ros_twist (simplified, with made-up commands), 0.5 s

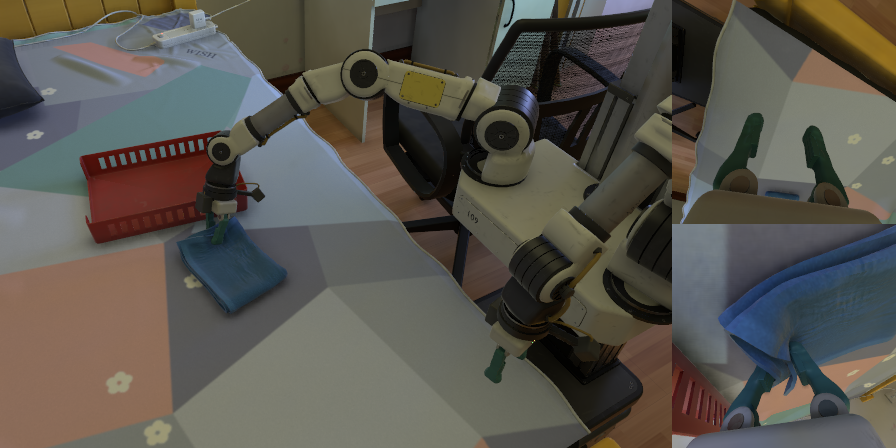R 568 -430 35, 33 25 -91, -21 96 19, 8. L 324 162 186, 0 0 -100, 98 21 0, 45. Camera 780 434 874, -37 -63 -68, -87 49 3

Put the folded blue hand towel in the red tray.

right_twist: {linear: {x: 0.000, y: 0.005, z: 0.156}, angular: {x: -0.01, y: 0.00, z: -0.26}}
right_gripper: {position: 0.004}
left_twist: {linear: {x: -0.001, y: 0.001, z: 0.000}, angular: {x: 0.00, y: 0.00, z: 0.00}}
left_gripper: {position: 0.045}
